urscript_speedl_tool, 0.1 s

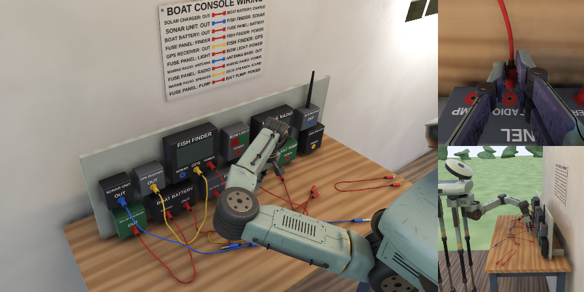R 143 795 944, -13 98 17, -81 0 -58, 11. Base. Camera 853, 0 56 83, 100 -1 0

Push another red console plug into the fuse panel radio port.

speedl(in_tool([-0.057, -0.004, 0.013, 0.00, 0.00, 0.00]), a=5)
rq_move(255)
set_base([0.000, 0.000, 0.00])
